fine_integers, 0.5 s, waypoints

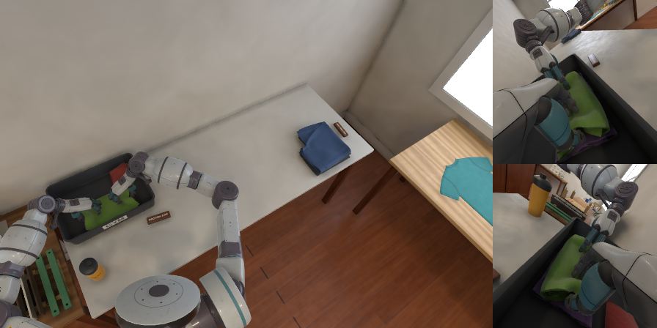R 829 -34 49, 0 7 -100, 0 100 7, 47, tips 21 24 153, 30 89 155, 6 94 154. L 827 146 51, 0 -7 -100, -1 100 -7, 46, tips 21 -23 154, 31 -88 155, 6 -91 155. Base. Camera -56 -58 1546, 41 -36 -84, -55 -83 8
82914,-3363,4871,-65,31374,1117,4706,2103,2386,15342,2964,8910,15538,605,9355,15424,82685,14577,5080,-113,31364,-1024,4555,2125,-2348,15388,3109,-8805,15513,589,-9082,15482,0,0,0

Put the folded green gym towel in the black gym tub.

82865,-4045,4902,-72,31381,1115,6247,2103,1686,15342,2965,9909,15425,602,9996,15418,82605,15274,5137,-97,31362,-1015,6051,2125,-1748,15288,3013,-9805,15453,589,-9882,15382,10,-11,-1
